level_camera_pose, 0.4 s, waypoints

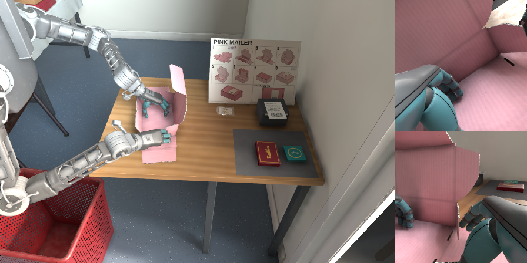R -152 821 805, 3 76 65, 97 -18 17, 88, tips 15 -12 123, 21 90 126, 4 92 125, -12 93 122. L -171 844 970, 1 100 0, -99 1 -12, 68, tips 15 -6 124, 21 -89 125, 4 -89 126, -12 -89 122. Base. Camera 861, 2 70 72, 100 -2 0
R462705451503576565597482517088t500500500i500500500m500500500r500500500 L457711493501600500401501488068t500500500i500500500m500500500r500500500 B500500500

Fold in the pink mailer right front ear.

R463706462500577564598488514043t501539504i500487501m500495500r500498500 L457715493501600500401501487053t505483500m500497501
